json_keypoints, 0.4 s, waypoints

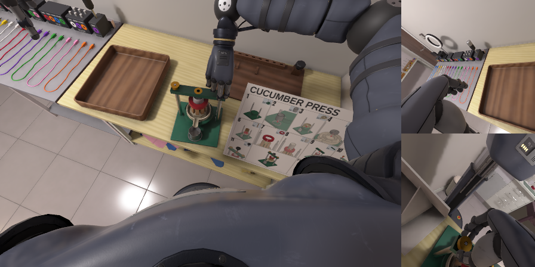R 434 -154 212, -1 1 -100, -95 32 1, 24, tips 16 25 125, 24 64 125, 6 64 126, -10 40 66, -21 39 59. L 552 270 430, 0 0 -100, -97 -26 0, 96, tips 15 12 123, 21 -106 124, 4 -106 125, -13 -107 122, -28 -104 102. Base. Head -12 66. Camera 109 -12 654, 40 -9 -91, -21 -98 0
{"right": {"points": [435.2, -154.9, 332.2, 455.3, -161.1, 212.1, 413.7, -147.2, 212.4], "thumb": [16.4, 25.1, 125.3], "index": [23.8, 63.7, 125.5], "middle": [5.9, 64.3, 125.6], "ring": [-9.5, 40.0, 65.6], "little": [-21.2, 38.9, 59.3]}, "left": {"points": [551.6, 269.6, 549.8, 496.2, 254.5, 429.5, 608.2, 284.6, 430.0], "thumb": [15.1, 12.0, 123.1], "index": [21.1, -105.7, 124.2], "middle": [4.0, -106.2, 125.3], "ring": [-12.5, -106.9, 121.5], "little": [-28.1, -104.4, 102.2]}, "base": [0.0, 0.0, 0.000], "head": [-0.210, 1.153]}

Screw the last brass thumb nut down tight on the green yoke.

{"right": {"points": [433.8, -155.1, 331.6, 446.4, -159.0, 211.7, 422.1, -150.4, 211.6], "thumb": [16.4, 48.7, 117.1], "index": [22.6, 53.6, 122.3], "middle": [5.9, 54.1, 121.2], "ring": [-9.5, 40.0, 62.6], "little": [-20.2, 38.9, 56.1]}, "left": {"points": [551.0, 269.2, 550.3, 495.6, 254.0, 430.0, 607.6, 284.2, 430.6]}}
